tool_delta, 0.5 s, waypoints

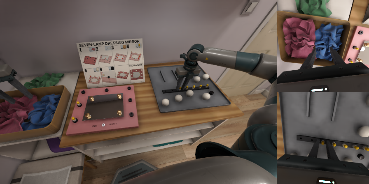R 289 536 498, 0 100 0, 99 0 13, 29. L -570 412 314, 0 100 0, 90 0 43, 60. Base. Head -19 49. Camera 568, 0 76 65, 100 0 0

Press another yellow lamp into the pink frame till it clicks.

R500500504500500500471 L500500500 B500500500
